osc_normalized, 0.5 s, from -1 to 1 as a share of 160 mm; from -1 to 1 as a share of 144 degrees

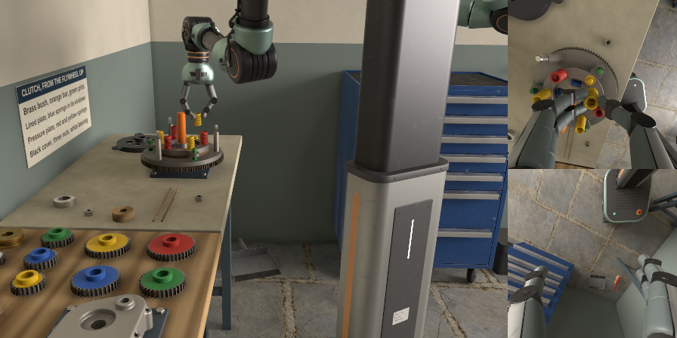R 301 -338 227, 0 0 -100, 0 100 0, 126, tips 0 -75 146, 12 74 147, -12 74 147. L 476 210 156, 1 3 -100, -34 -94 -3, 12, tips 0 15 145, 12 -14 146, -12 -14 146. Base. Camera -804 709 455, 83 -45 -32, -47 -88 1

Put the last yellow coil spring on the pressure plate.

[0.002, -0.002, -0.001, 0.000, 0.000, 0.000, -1.00, 0.000, 0.000, 0.000, 0.000, 0.000, 0.000, 0.000, 0.000, 0.000, 0.058, 0.005, -0.123, 0.004, -0.001, 0.000, 1.00, 0.000, 0.016, 0.006, 0.000, -0.011, 0.006, 0.000, -0.012, 0.007, 0.000, 0.000, 0.000]
